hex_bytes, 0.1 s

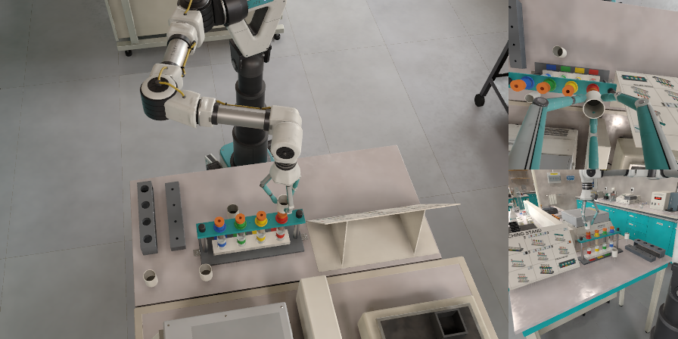R 99 1362 795, 2 100 -3, 97 -3 -24, 34, tips 0 -22 199, 20 12 199, -22 13 199. Base. Camera 1624, 1 83 56, 100 -1 0

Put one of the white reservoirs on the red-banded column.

80A803829800800800E38800800800800800800800800800800800800
